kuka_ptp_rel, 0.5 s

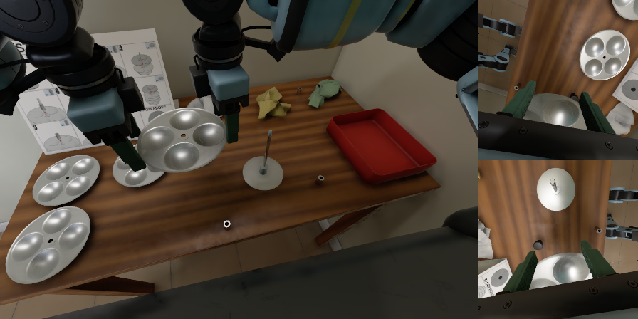R joints 135 19 -89 97 105 -94 -22, 475 -41 218, 1 0 -100, -98 -17 -1, 69. L joints 126 33 -77 111 101 -104 1, 443 122 220, 0 1 -100, 98 19 1, 70. Torso joints 376. Base. Camera 199 -14 469, 58 -12 -80, -20 -98 0

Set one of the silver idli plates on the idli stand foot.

R: PTP_REL {A1 -0.12, A2 -0.01, A3 -0.06, A4 -0.29, A5 -0.05, A6 0.01, A7 -0.29}
R: GRIP(69.0)
L: PTP_REL {A1 -0.06, A2 -0.08, A3 -0.06, A4 -0.31, A5 -0.07, A6 -0.02, A7 -0.24}
L: GRIP(69.2)
SET_base({forward 3.9, left 1.1, turn_left -2.99})
